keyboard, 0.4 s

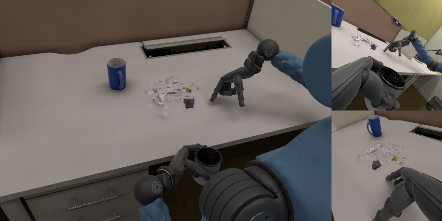R 257 649 783, -16 76 -64, -70 37 61, 70, tips 17 -12 122, 29 104 124, 6 44 75, -13 40 67. L 158 660 507, 92 37 13, 14 0 -99, 70, tips 17 -1 124, 28 -91 126, 6 -84 125, -16 -84 121. Camera 1449, 3 67 74, 100 -5 0

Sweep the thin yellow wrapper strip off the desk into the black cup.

R> a17 r7 w20 i11 q5 l1 x22 thumb 0 15 -2 index -1 -12 1 L> d66 f68 w18 q6 x14
